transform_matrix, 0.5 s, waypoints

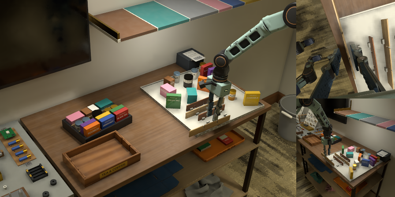R 549 125 96, 1 6 -100, 100 -4 0, 28. Base. Camera -433 1237 1163, 66 -50 -56, -59 -81 3
matrix: 0.039 0.999 0.007 0.549 0.998 -0.039 0.057 0.125 0.058 0.005 -0.998 0.096; gripper: 0.028
base: 0.000 0.000 0.000

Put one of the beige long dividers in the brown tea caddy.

matrix: 0.030 1.000 0.008 0.549 0.999 -0.030 0.036 0.130 0.036 0.007 -0.999 0.051
